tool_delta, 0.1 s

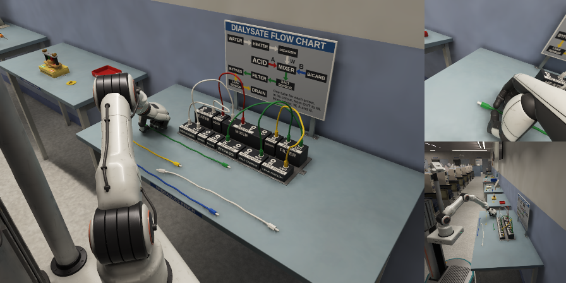R -325 838 1313, -28 94 20, 66 4 75, 0, tips 24 53 154, 26 80 157, 9 62 105, -14 57 94, -30 55 85. Base. Camera 836, -3 57 82, 100 5 0

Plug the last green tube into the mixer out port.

R498499503500500500500t500504500i501495500m500500500r500501499l500500500 B500500500
